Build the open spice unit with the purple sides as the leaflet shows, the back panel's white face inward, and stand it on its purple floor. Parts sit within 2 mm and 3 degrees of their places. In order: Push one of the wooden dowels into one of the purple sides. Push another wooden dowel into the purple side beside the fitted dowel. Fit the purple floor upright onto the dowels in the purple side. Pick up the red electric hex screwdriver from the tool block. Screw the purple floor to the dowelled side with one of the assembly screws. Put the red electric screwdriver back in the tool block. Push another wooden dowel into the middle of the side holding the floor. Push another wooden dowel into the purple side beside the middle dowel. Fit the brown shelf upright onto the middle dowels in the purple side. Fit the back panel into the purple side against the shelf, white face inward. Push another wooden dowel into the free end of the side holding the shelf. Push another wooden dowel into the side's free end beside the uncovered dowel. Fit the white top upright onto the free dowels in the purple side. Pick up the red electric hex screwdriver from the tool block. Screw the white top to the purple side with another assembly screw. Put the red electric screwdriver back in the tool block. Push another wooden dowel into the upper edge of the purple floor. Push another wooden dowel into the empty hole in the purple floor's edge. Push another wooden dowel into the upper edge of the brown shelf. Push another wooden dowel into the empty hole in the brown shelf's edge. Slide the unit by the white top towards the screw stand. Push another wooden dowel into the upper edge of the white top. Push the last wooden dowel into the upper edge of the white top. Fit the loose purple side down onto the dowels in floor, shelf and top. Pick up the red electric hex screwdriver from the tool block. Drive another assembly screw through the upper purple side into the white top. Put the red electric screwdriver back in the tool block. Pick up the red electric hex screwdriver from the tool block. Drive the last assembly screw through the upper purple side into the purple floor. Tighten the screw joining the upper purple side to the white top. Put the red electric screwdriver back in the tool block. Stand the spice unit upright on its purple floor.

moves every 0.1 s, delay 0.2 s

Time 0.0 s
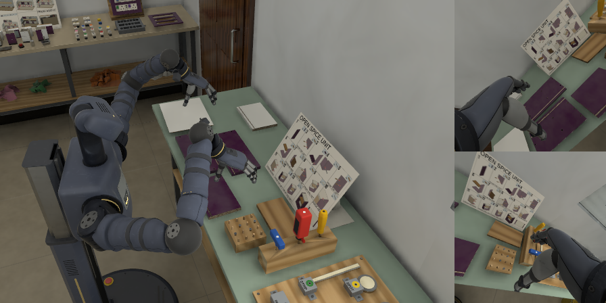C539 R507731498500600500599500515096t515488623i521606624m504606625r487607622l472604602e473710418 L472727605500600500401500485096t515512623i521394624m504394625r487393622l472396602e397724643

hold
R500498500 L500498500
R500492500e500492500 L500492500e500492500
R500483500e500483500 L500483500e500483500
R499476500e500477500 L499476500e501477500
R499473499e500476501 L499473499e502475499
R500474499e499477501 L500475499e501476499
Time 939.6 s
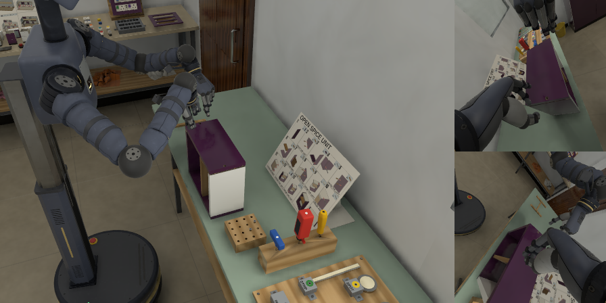C539 R470720553522597488472518594000t515541623i524550626m505549625r490541560l479540554e436692470 L474732602501600498435502576043t516477624i524398626m506441625r490460566l478461560e404717669

R533524504508510510500 L499509490t500497500m500505500
R524526503506508507500l500500501 L499512494500501500500t500497500
R512527502i500498499e500508505 L499513497t500496500
R503521500500501500500 L499510499t500496500
Lt500496500
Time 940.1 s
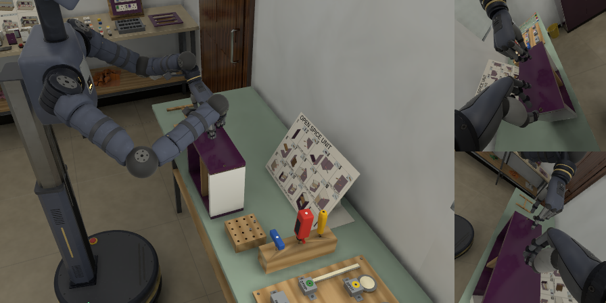C539 R487733556501600500488500599000t515542623i523551625m505550625r490541560l478540554e438699478 L473736593500600500440500580035t515473624i524398626m506449626r490460566l478461560e407718664

R499501500i499498500 Lt500497500
Lt500497500
Lt500496500
hold
Lt500496500
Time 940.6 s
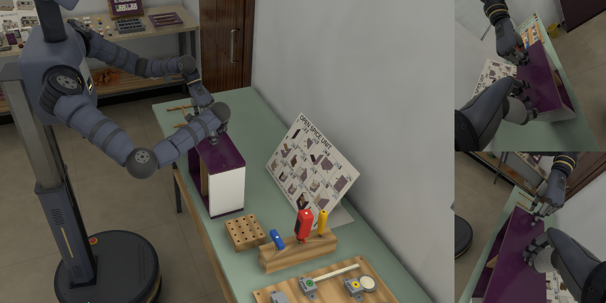C539 R488739556500600500489500599000t515542623i523550625m505550625r490541560l478540555e438700478 L473739593500600500440500580029t515468624i524398626m506449626r490460566l478461560e406719663

L499500500t500496500
hold
Rm500499499 Lt500496500
Lt500496500
Lt500496500
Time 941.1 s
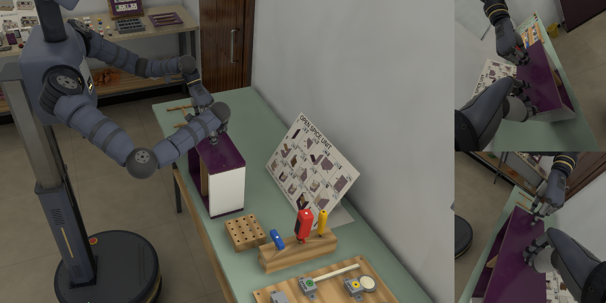C539 R488739556501600500489500599000t515542623i523550626m505550625r490541560l478540555e438700478 L473739593500600500440500580024t515462625i524398626m506449626r490460566l478461560e406719663

Lt500495498i500502500m500503498
Lt502480491i499511503m499511494r500500498l501500498
Lt499498500i500502500m500501500r501500500l501500500
R500500501
Li500496498r500500501l500500501
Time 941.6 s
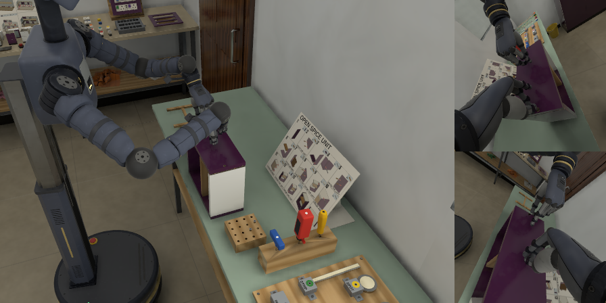C539 R488739556501600500489500599000t515542623i523550626m505549625r490541560l478540555e438700478 L473739593500600500440500580015t516456623i524403627m507450625r490460566l478461559e406719663

Li500501499
hold
Li500503499
Li500504499
Li500504500
L500500500t499505500i501516501m500493500
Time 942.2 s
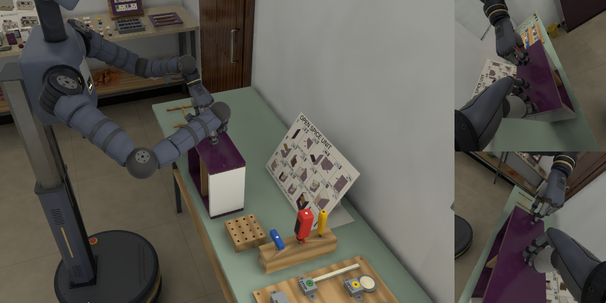C539 R488739556501600500489500599000t515542623i523550626m505549625r490541560l478540555e438700478 L473739593500600500440500580015t516457625i524405625m507449626r490460566l479461560e406719663

Lt499516500i500526501m501484500
Li500522500
Lm499490499
hold
hold
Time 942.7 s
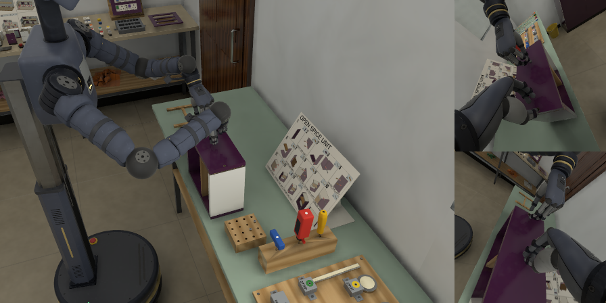C539 R488739556501600500489500599000t515542623i523550626m505549625r490541560l478540555e438700478 L473739593500600500440500580023t515471625i524431626m507435626r490460566l479461560e406719663

Lt500495499i500504499m500502500
Lt500493500i500506500m500504501
hold
Lt500495500i500504500m500505500
Lt500495500i500506500m500506500
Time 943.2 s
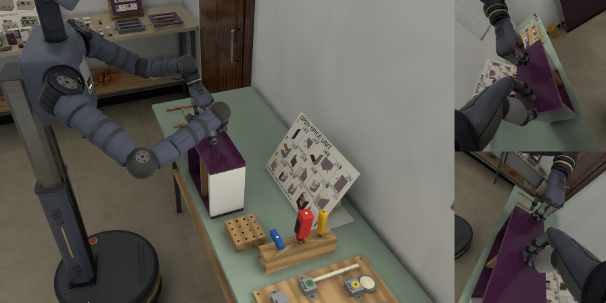C539 R488739556501600500489500599000t515542623i523550626m505549625r490541560l478540555e438700478 L473739593500600500440500580017t515468625i524437625m506435626r490460566l479461560e406719663

Lt500494500i500506500m500506500
Lt500495500i500505500m500506500
Lt500494500i500506500m500506500
Li500506500m500506500
Lt500495499i499503499m500502499
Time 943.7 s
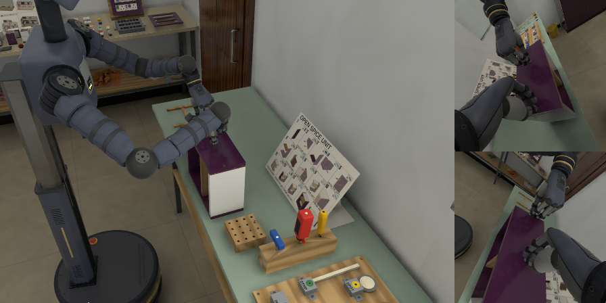C539 R488739556501600500489500599000t515542623i523550626m505549625r490541560l478540555e438700478 L473739593500600500440500580002t515461625i524444626m506444626r490460566l479461560e406719663

Lt502480492i497509496m499509495r500500498l500500498
Lt504468483i496515492m499515491r500500497l501500497
Lt505466481i496517492m499516491r500500497
Lt503476488i496512495m500511494r500500497l501499497
Lt500493496i497504498m500503498r500500497
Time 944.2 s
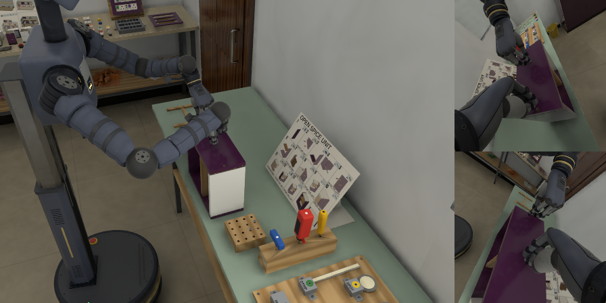C539 R488739556501600500489500599000t515542623i523550626m505549625r490541560l478540555e438700478 L473739593500600500440500580000t516450622i526451624m505451624r490460564l479461558e406719663

Lt499502500i499502499m500497502r500500497l501500498
Lt498509502i500499501m500492505r500500497l500500498
Lm500492506l500500498
R500505499 L500505499t498508502i501499501r500499498l500499499
R499512499 L500512499t497507502r500498500l500499500
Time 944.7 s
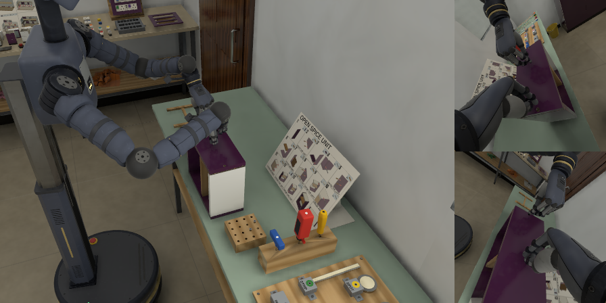C539 R488739556501600500489500599000t515542623i523550626m505549625r490541560l478540555e438700478 L473739593500600500440500580000t516446620i525449625m505458619r490460560l479461554e406719663

R498514498500500501500 L499514499t497507501r500499501
R498511498 L498511500501500501500m499490506l500500501
R498510498499500501500 L497511501t496507501i501498500m499490506
R497513497498500502500t500507498i499496499m500497499r500500501 L496514502501501502500
R496516497t503526488i497487494m499488493 L496516502502501503500i502497501
